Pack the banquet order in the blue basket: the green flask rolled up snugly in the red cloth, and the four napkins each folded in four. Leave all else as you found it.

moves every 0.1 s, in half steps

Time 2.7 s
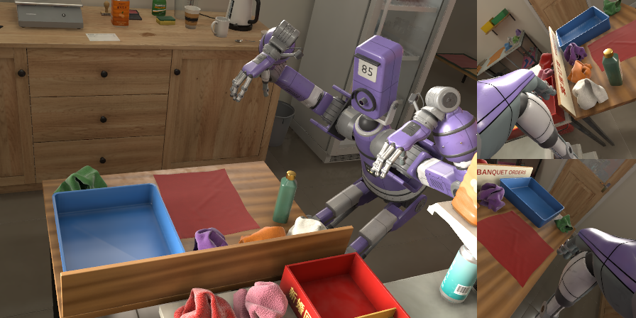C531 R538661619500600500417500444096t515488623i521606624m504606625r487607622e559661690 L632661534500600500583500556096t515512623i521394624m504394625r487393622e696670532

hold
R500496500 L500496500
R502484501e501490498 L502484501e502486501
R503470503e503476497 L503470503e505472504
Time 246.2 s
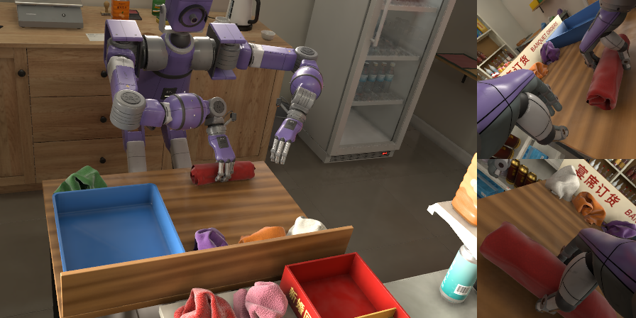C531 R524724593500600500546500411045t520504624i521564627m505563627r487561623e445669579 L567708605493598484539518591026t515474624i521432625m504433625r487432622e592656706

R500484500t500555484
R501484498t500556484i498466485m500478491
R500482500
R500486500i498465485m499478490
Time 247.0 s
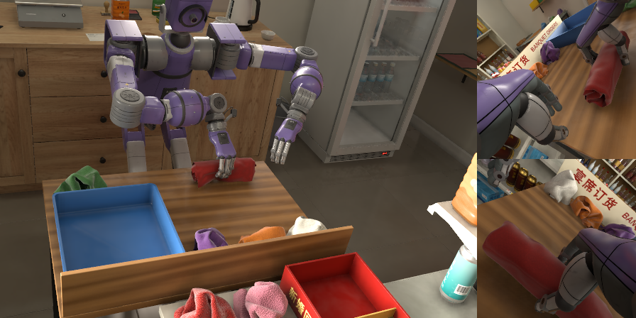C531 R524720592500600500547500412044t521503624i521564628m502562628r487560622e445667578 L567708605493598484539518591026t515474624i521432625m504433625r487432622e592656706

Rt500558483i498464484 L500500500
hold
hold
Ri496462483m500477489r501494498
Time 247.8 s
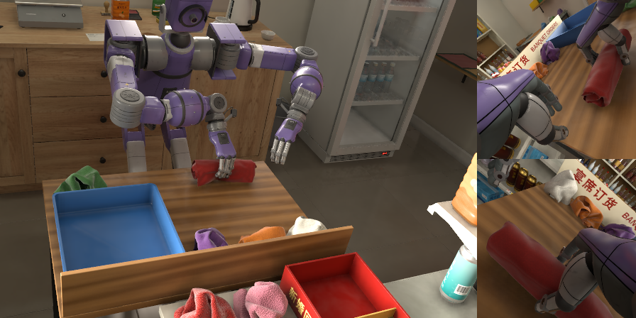C531 R524720592500600500547500412045t520503624i522565628m501561628r487559622e445667578 L567708605493598484539518591026t515474624i521432625m504433625r487432622e592656706

Rr501494498
Rm499476489
Ri496462483
Rt501561482
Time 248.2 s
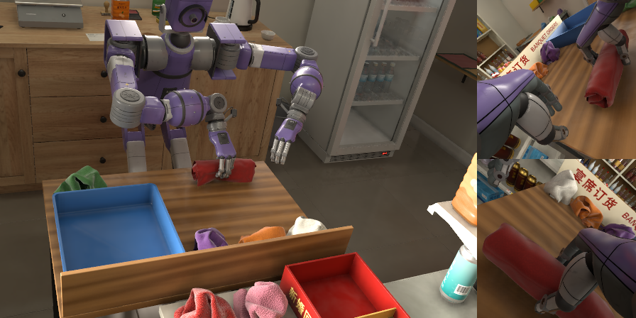C531 R524720592500600500547500412044t520502624i522563628m503561629r487560622e445667578 L567708605493598484539518591026t515474624i521432625m504433625r487432622e592656706

Rt501562482i496461483m502475488
hold
hold
Rt501563481i495461482
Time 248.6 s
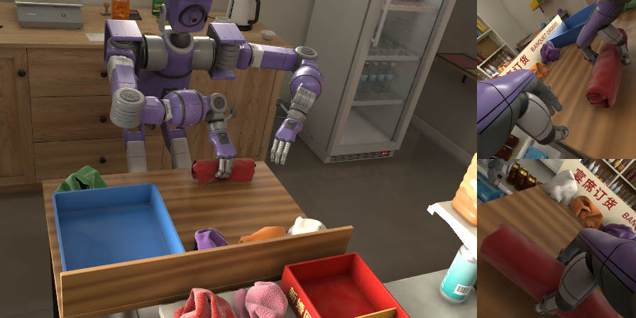C531 R524720592500600500547500412044t520501624i523563628m504560629r487559622e445667578 L567708605493598484539518591026t515474624i521432625m504433625r487432622e592656706

hold
hold
R500492500
R500486500
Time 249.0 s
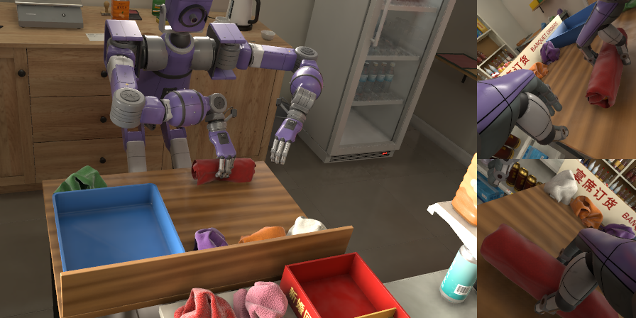C531 R524720592500600500547500412044t520502624i523562628m504560629r487559622e445667578 L567708605493598484539518591026t515474624i521432625m504433625r487432622e592656706

R500480500
R500480500
R499482502
R499482502
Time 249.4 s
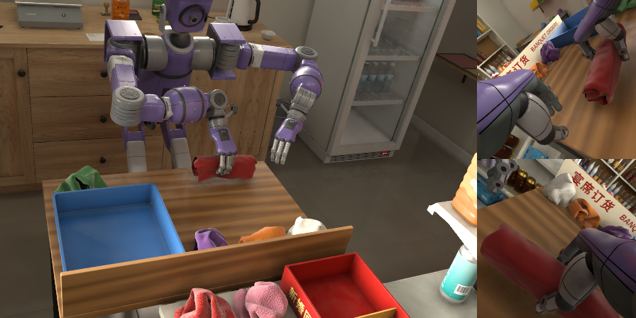C531 R524717592500600500547500412044t520502624i523562628m504560629r487559622e445665578 L567708605493598484539518591026t515474624i521432625m504433625r487432622e592656706

R500482500
R501482498
R500488500
hold
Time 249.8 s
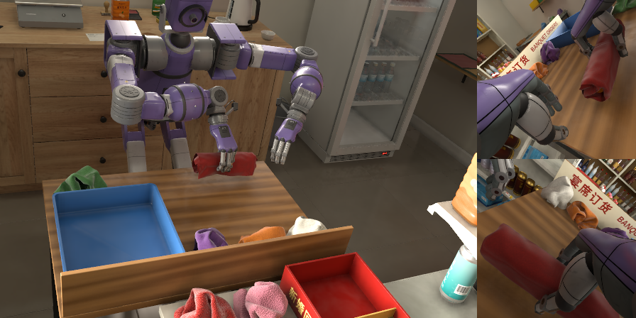C531 R524714592500600500547500412044t520502624i523562628m504560629r487559622e445664578 L567708605493598484539518591026t515474624i521432625m504433625r487432622e592656706

hold
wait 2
R500494497
R491478479501500498500e480482493
R481460457501500496500e458472487
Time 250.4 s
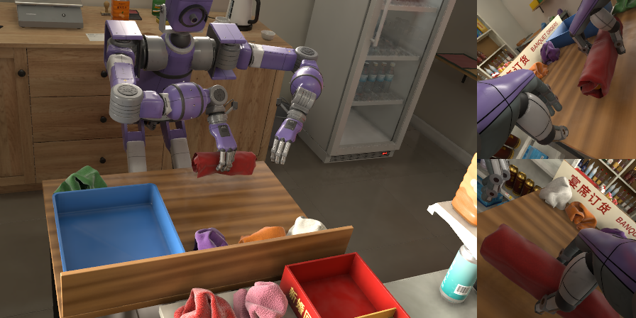C531 R523712590500600500547500412044t520502624i523562628m504560629r487559622e444663578 L567708605493598484539518591026t515474624i521432625m504433625r487432622e592656706

R475452444501500496500r501493497e444472486
R473456442501498496500e441478489
R470458440501498496500e443478493
R467462437501498496500e439482494
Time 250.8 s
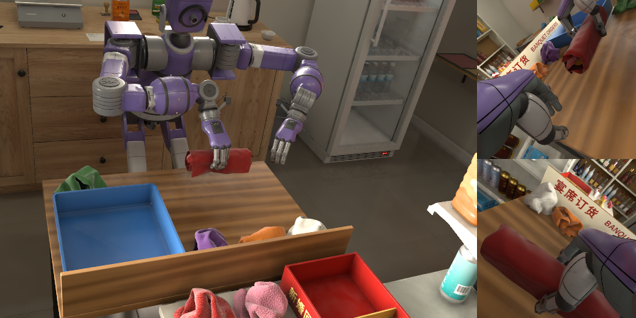C531 R517703578504600501548499412044t520502624i523562628m504560629r487559622e432658575 L567708605493598484539518591026t515474624i521432625m504433625r487432622e592656706

R464468434501500496500e439486497
R462472430498500496500e442488500
R458478429e438490502
R454480425500500497500e438494504
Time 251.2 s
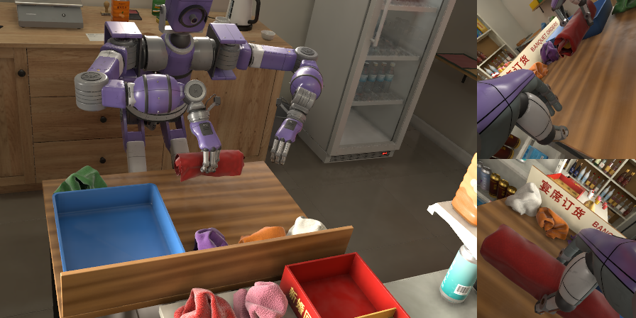C531 R509699563506600500548497412044t520502624i523562628m504560629r487559622e420656575 L567708605493598484539518591026t515474624i521432625m504433625r487432622e592657706

R450480420498500496500e438494507
R447480417e441494510
R446484419497500497500e448496511
R443486416e447498512
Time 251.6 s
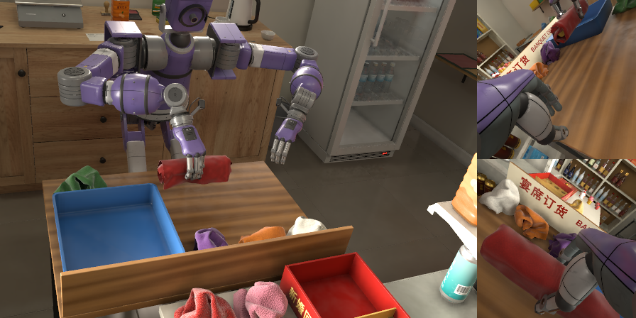C531 R498695546508600499548495413044t520502624i523562628m504560629r487559622e408655577 L567708605493598484539518591026t515474624i521432625m504433625r487432622e592656706

R442490420498500499500e455500512
R442488423497500497500e461500511
R441492425e467502511
R443494429497500497500e470502511
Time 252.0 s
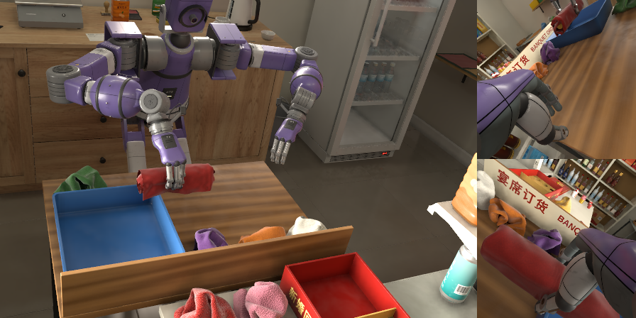C531 R486694530509600497548493413044t520502624i523562628m504560629r487559622e400655579 L567708604493598484539518591026t515474624i521432625m504433625r487432622e592656706

R437496429497500497500e468502512
R430500428497500497500e468502512
R428498430496500499500e475502510
R428500430496500499500e478502510
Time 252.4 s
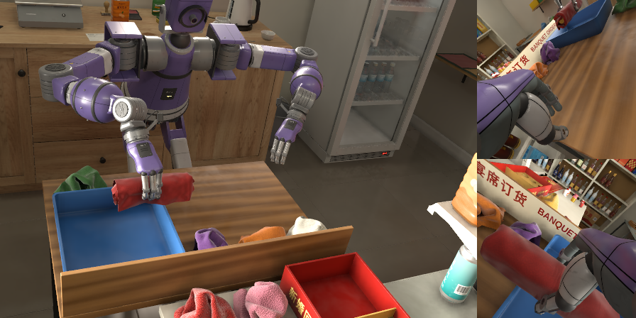C531 R472694515511599495548490413044t520502624i523562628m504560629r487559622e394656582 L567708604493598484539518591026t515474624i521432625m504433625r487432622e592657706

R431502433497500497500
R434502435497502497500
R448500444496500499500
R457504449496500499500
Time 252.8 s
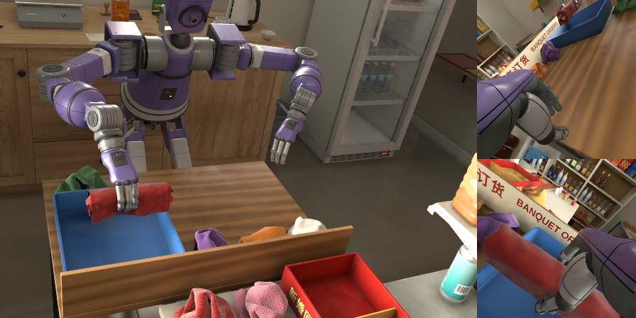C531 R460695502512599492548488413044t520502624i523562628m504560629r487559622e392657583 L567708604493598484539518591026t515474624i521432625m504433625r487432622e592657706

R473508455496500499500
R486512461
R492522467497500500500
R493532468496500499500
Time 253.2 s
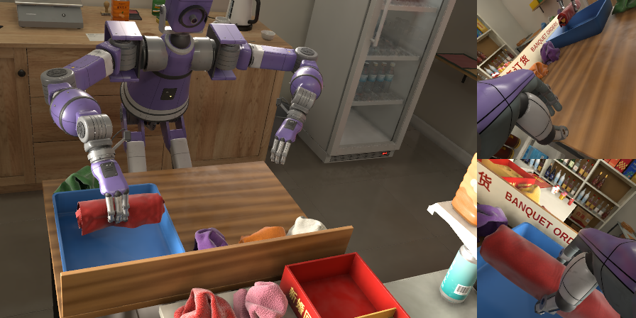C531 R457700494513599490548485414044t520501624i523562628m504560629r487559622e396659581 L567708605493598484539518591026t515474624i521432625m504433625r487432622e592657706

R495544469
R498552472497502500500
R503560476497502500500
R503560479e528522495
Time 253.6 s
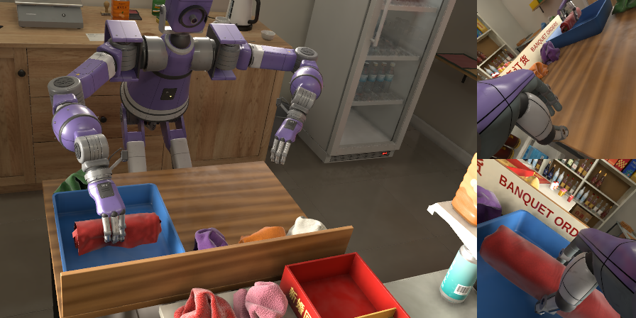C531 R457711488513598488547483414044t520502624i523562628m504560629r487559622e401664580 L567708604493598484539518591026t515474624i521432625m504433625r487432622e592657706

R502536489497500500500e517512496
R501508496e506502500
hold
hold
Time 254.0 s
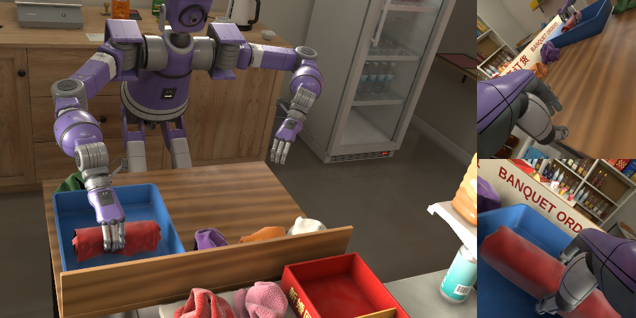C531 R457714487513598487548482414044t520502624i523562628m504560629r487559622e403666579 L567708605493598484539518591026t515474624i521432625m504433625r487432622e592656706

hold
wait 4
R500506500
R501514498
R502518494
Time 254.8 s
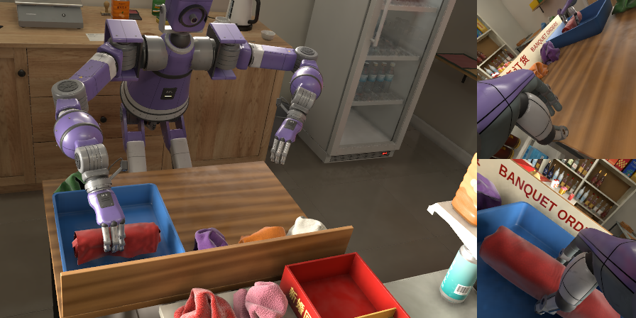C531 R457716487513598487547483414044t520502624i523562628m504560629r487559622e404667579 L567708605493598484539518591026t515474624i521432625m504433625r487432622e592656706

R505514491
R508512488
R507510485
R509508484
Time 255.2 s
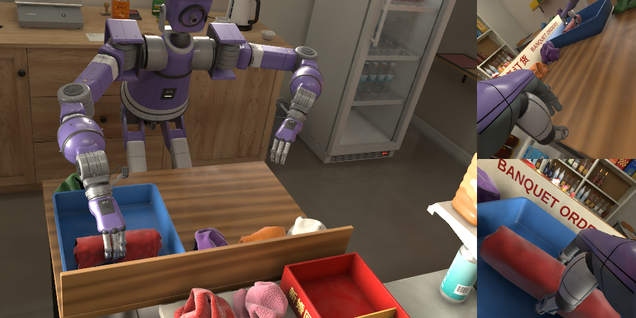C531 R458720484513598487548483414044t520502624i523562628m504560629r487559622e409669578 L567708604493598484539518591026t515474624i521432625m504433625r487432622e592656706

R509508484
R509508484499502502500
R509508484497502503500
R509506484495502503500
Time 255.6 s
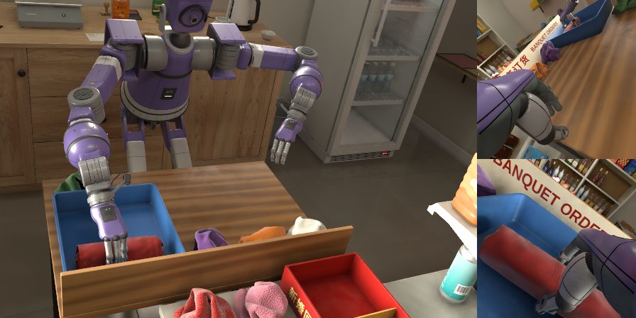C531 R460722481512598486547482414044t520502624i523562628m504560629r487559622e417670577 L567708604493598484539518591026t515474624i521432625m504433625r487432622e592656706

R509504484496504502500
hold
R503498497499500502500
hold
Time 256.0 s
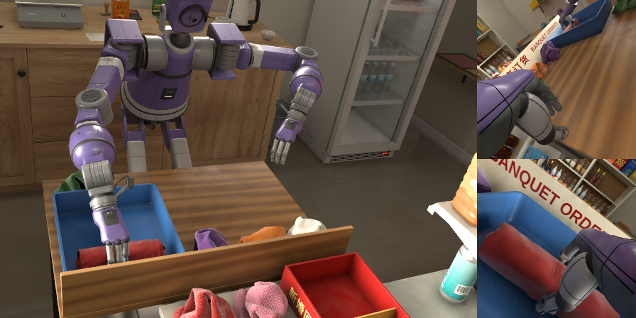C531 R461723479511598484546481413044t520502624i523562628m504560629r487559622e422670577 L567708604493598484539518591026t515474624i521432625m504433625r487432622e592656706

hold
hold
R500500500t501556485i496467487m501477489r501494498
Rt499547492i497479493m500493496r500505500
R500500500t496519500i500509499m500517498r500523501
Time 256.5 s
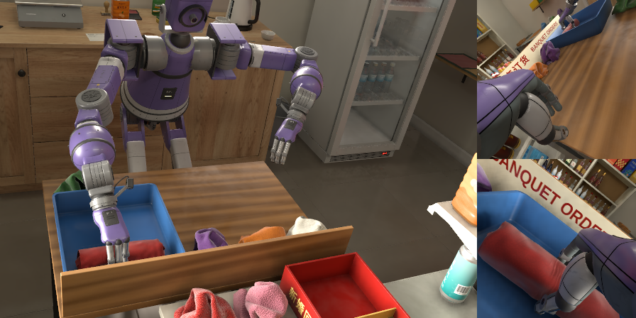C531 R461723479511598484546481413045t520502624i522563629m503561629r488560622e422670577 L567708605493598484539518591026t515474624i521432625m504433625r487432622e592656706

Rt495500500i500527497m500532496r500529501
Rt497494500i499527496m501528496
Rt499488499i499523496m501518497r500514498
Rt500495500i499508499m500506499
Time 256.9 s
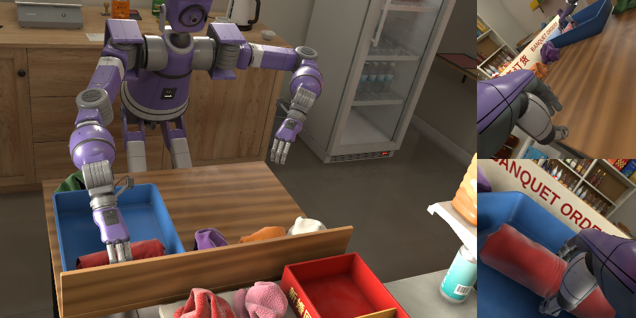C531 R461723479511598484546481413076t515501625i521593625m504593625r488590623e422670577 L567708605493598484539518591026t515474624i521432625m504433625r487432622e592656706

Ri500501500m500501500
hold
Rt500501500m500499500r500501500
Ri500499500
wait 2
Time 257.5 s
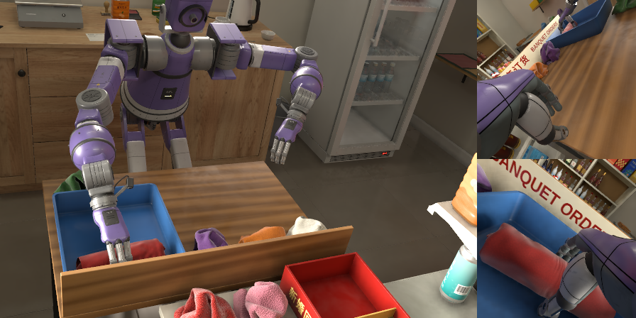C531 R461723479510598484546481413078t515500625i521593625m504593625r487594622e422670577 L567708605493598484539518591026t515474624i521432625m504433625r487432622e592656706

R496498507t500500499
R493496515
R490488518
R494476516
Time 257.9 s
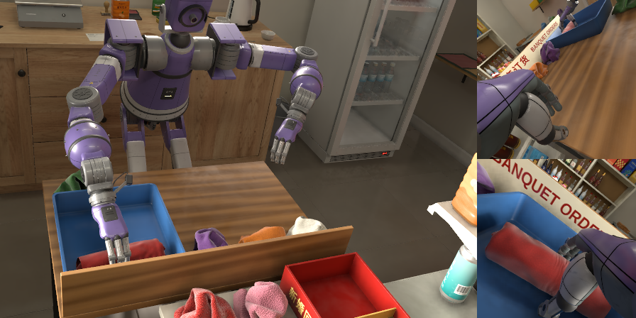C531 R459721481510598484546481413078t515500624i521593625m504593625r487594622e415670577 L567708605493598484539518591026t515474624i521432625m504433625r487432622e592656706

R497458513
R498444511t500500501e466468502
R497436513502500501500e472462499
R496438517505500504500e476464500
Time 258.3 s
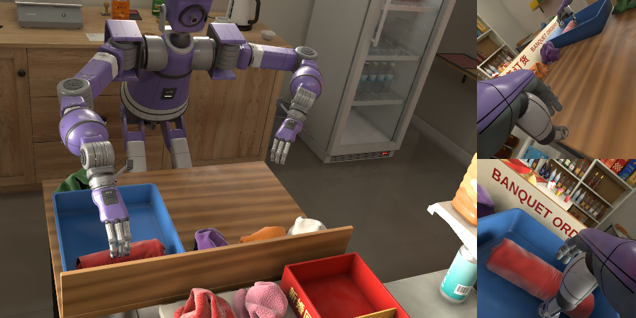C531 R459710484510598484546482413078t515500625i521593625m504593625r487594622e408664578 L567708605493598484539518591026t515474624i521432625m504433625r487432622e592656706

R496440526509500505500e476464503
R497438534510500506500
R499436541510500506500
R499440544508500507500
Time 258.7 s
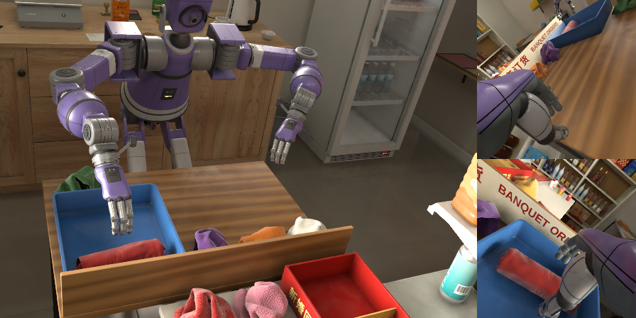C531 R458697492505599491547489412078t515500625i521593625m504593625r487594622e402657579 L567708605493598484539518591026t515474624i521432625m504433625r487432622e592657706

R498462530506500505500
R498486511
hold
hold
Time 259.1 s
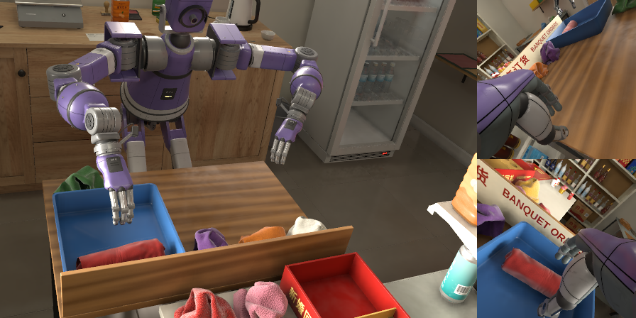C531 R458694494504600492547492412078t515500625i521593625m504593625r487594622e400654579 L567708605493598484539518591026t515474624i521432625m504433625r487432622e592657706

R541500517497498497500t500501500i500496500m500497500r500497500
R580500533495496496500t500507500i500490500m500492500r500491500
R601502540494494498500t500511500i500487500m500488500r500488500
R595504537494496498500t500510500i500494500m500489500r500490500e528496492
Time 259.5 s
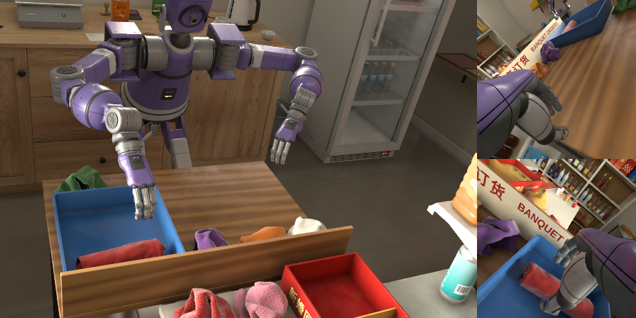C531 R473694500506599489549488414059t515508625i521582625m504583625r487584622e403655578 L567708605493598484539518591026t515474624i521432625m504433625r487432622e592657706

R589504535495496496500t500508500i500495500m500495500r500495500
R582502531495494496500t500502500i500498500m500498500r500498500
R580506533495494496500t500502500m500499500r500499500
R577508530494496498500t500506499i500496500m500497499
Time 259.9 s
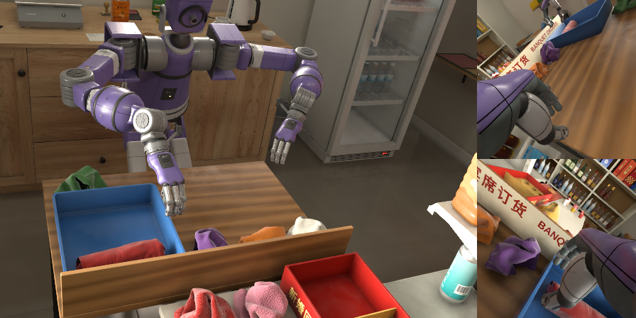C531 R490695507509599486552484416051t515513625i521580625m504580625r487580622e410655577 L567708605493598484539518591026t515474624i521432625m504433625r487432622e592657706

R576516526t500501500i500499500m500499500
R577528524e553508493
R571542519t500498500i500502500e554512496
R560548513
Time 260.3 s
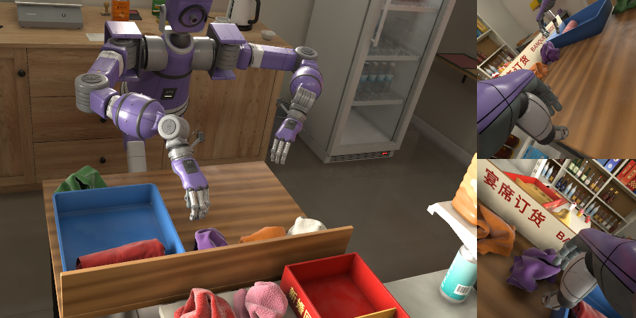C531 R505701512509599485552483416049t515514625i521579625m504579625r487580622e420657575 L567708605493598484539518591026t515474624i521432625m504433625r487432622e592656706

R534548503
R517546496
R504540493
R502542494
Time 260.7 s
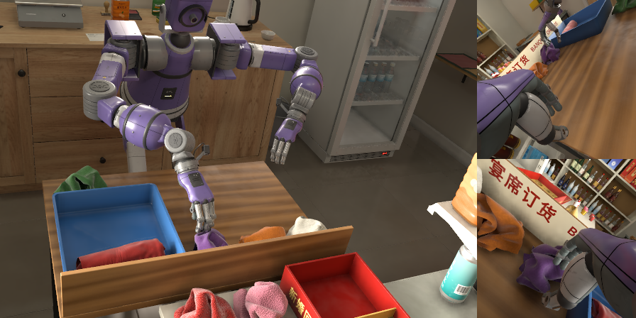C531 R509711511509599485552483416050t515514624i521579625m504579625r487580622e426662575 L567708605493598484539518591026t515474624i521432625m504433625r487432622e592656706

R504542493
R504542493
R504540493
R501540493
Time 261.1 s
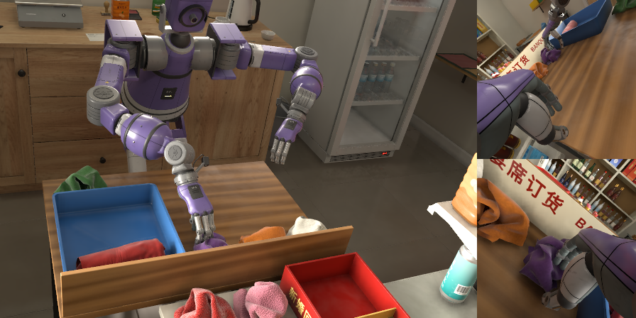C531 R509719509509599485552483416050t515514624i521579625m504579625r487580622e428667576 L567708605493598484539518591026t515474624i521432625m504433625r487432622e592656706

R501526496
hold
R500500500
hold
Rt500503500i500497500m500497500r500497500
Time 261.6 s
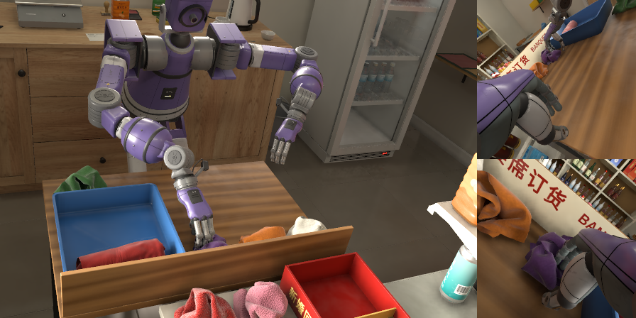C531 R509721509509598485552483416050t515514624i521579625m504579625r487580622e429668576 L567708605493598484539518591026t515474624i521432625m504433625r487432622e592656706

Rt500505500i500495500m500495500r500495500
Rt500505500m500495500r500495500
Rt500504500i500495500m500495500r500495500
Rt500504500i500496500m500495500r500495500
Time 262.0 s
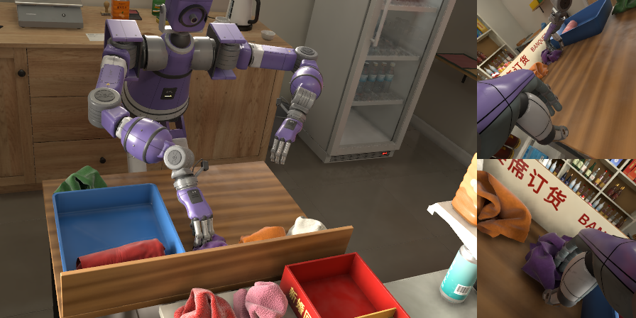C531 R509721509509598485552483416038t515520624i521573625m504572625r487574622e429668576 L567708605493598484539518591026t515474624i521432625m504433625r487432622e592656706

Rt500504500i500496500m500495500r500495500
Rt500504500i500496500m500495500r500495500
Rt500504500i500496500m500495500r500495500
Rt500504500i500496500m500495500r500495500
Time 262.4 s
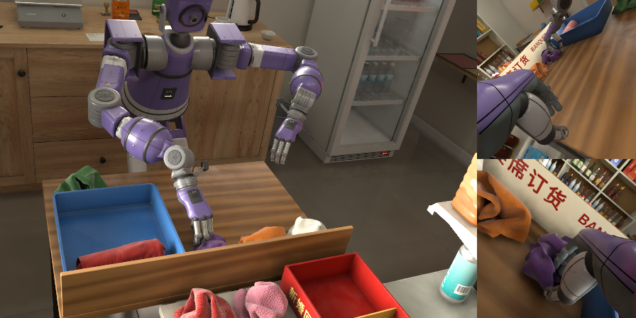C531 R509721509509598485552483416027t515524624i521568625m504566625r487567622e429668576 L567708605493598484539518591026t515474624i521432625m504433625r487432622e592656706

Rt500504500i500496500m500495500r500495500
Rt500505500i500496500m500495500r500495500
Rt500505500i500495500m500495500r500495500
Rt500505500i500495500m500495500r500495500
